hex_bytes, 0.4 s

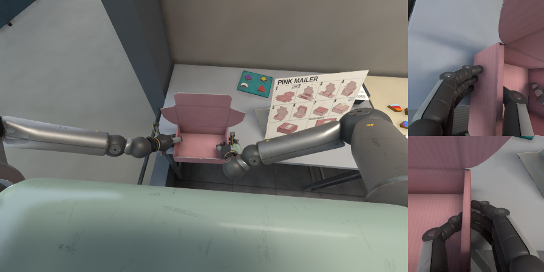R 125 693 324, 8 70 71, 99 -11 -1, 4, tips 0 -25 143, 23 -2 146, 0 -4 145, -23 -6 144. L -139 691 344, 39 77 51, 90 -43 -3, 8, tips 0 22 144, 23 3 142, 0 -3 145, -23 -9 146. Base. Head 4 62. Camera 725, 0 88 47, 100 0 0

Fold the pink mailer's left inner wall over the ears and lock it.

800800800800800800FFF8008008008008008008008008008008008007FF8007FF9938CA961FFF8008948478007C48168007A283380078183F800800800800800
